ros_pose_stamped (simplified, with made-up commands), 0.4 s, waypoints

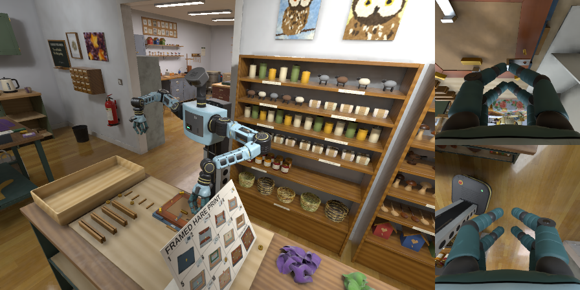R 322 -371 213, 0 0 -100, 38 -92 0, 12, tips 18 -14 131, 19 14 131, -19 14 131, -19 -14 131. L 437 438 90, 39 10 -91, -26 97 0, 0, tips 18 8 131, 19 -8 131, -19 -6 130, -19 7 130. Base. Camera 898 1031 787, -63 -65 -42, -73 69 4
right_pose: {position: {x: 0.3221, y: -0.3714, z: 0.2132}, orientation: {x: 0.981, y: 0.195, z: 0.001, w: 0.000}}
right_gripper: {position: 0.0117}
right_thumb: {thumb_x: 0.0185, thumb_y: -0.0138, thumb_z: 0.1311}
right_index: {index_x: 0.0186, index_y: 0.0141, index_z: 0.1313}
right_middle: {middle_x: -0.0186, middle_y: 0.0137, middle_z: 0.1314}
right_ring: {ring_x: -0.0186, ring_y: -0.0139, ring_z: 0.1308}
left_pose: {position: {x: 0.4375, y: 0.4379, z: 0.0902}, orientation: {x: -0.129, y: 0.970, z: 0.026, w: 0.206}}
left_gripper: {position: 0.0000}
left_thumb: {thumb_x: 0.0182, thumb_y: 0.0083, thumb_z: 0.1306}
left_index: {index_x: 0.0186, index_y: -0.0076, index_z: 0.1310}
left_middle: {middle_x: -0.0186, middle_y: -0.0058, middle_z: 0.1303}
left_ring: {ring_x: -0.0186, ring_y: 0.0066, ring_z: 0.1302}
base: {forward: 0.0000, left: 0.0000, turn_left: 0.000}

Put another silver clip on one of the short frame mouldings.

right_pose: {position: {x: 0.3223, y: -0.3714, z: 0.2130}, orientation: {x: 0.981, y: 0.195, z: 0.000, w: 0.000}}
right_gripper: {position: 0.0116}
right_middle: {middle_x: -0.0186, middle_y: 0.0136, middle_z: 0.1315}
right_ring: {ring_x: -0.0186, ring_y: -0.0140, ring_z: 0.1308}
left_pose: {position: {x: 0.4352, y: 0.4374, z: 0.0861}, orientation: {x: -0.128, y: 0.970, z: 0.026, w: 0.206}}
left_thumb: {thumb_x: 0.0182, thumb_y: 0.0051, thumb_z: 0.1294}
left_index: {index_x: 0.0186, index_y: -0.0013, index_z: 0.1290}
left_middle: {middle_x: -0.0186, middle_y: -0.0023, middle_z: 0.1282}
left_ring: {ring_x: -0.0186, ring_y: 0.0024, ring_z: 0.1283}
base: {forward: 0.0000, left: 0.0001, turn_left: 0.000}
